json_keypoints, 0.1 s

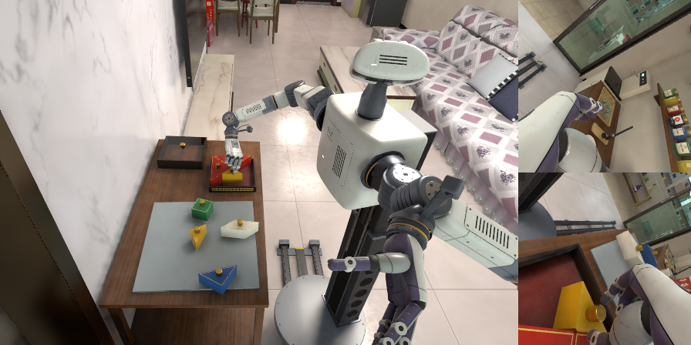R 340 -475 81, 31 11 -95, -19 98 6, 24, tips 15 19 124, 16 71 126, 6 44 68, -10 39 60, -22 39 55. L 400 528 636, 99 11 -7, 13 -92 36, 96, tips 15 12 123, 21 -106 124, 4 -106 125, -13 -107 122, -28 -104 102. Base. Camera 611 708 1048, -25 -73 -63, -96 29 5
{"right": {"points": [303.6, -488.8, 194.3, 344.4, -496.5, 79.6, 336.1, -453.7, 82.1], "thumb": [14.9, 19.0, 124.4], "index": [15.8, 71.3, 125.9], "middle": [6.5, 44.2, 68.1], "ring": [-10.0, 38.6, 60.0], "little": [-21.5, 39.2, 54.6]}, "left": {"points": [281.0, 514.3, 644.4, 407.6, 474.1, 656.4, 392.3, 581.4, 614.9], "thumb": [15.0, 12.0, 123.1], "index": [21.1, -105.6, 124.2], "middle": [3.9, -106.2, 125.3], "ring": [-12.6, -106.9, 121.5], "little": [-28.1, -104.4, 102.2]}, "base": [0.0, 0.0, 0.000]}

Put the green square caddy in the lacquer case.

{"right": {"points": [307.3, -482.7, 215.9, 348.9, -494.4, 100.9, 339.0, -443.4, 103.9], "thumb": [14.5, 14.2, 124.2], "index": [14.8, 79.0, 125.3], "middle": [6.5, 43.7, 71.5], "ring": [-10.1, 40.0, 64.4], "little": [-21.5, 39.7, 58.0]}, "left": {"points": [281.1, 514.4, 644.4, 407.6, 474.2, 656.3, 392.4, 581.5, 614.9]}}
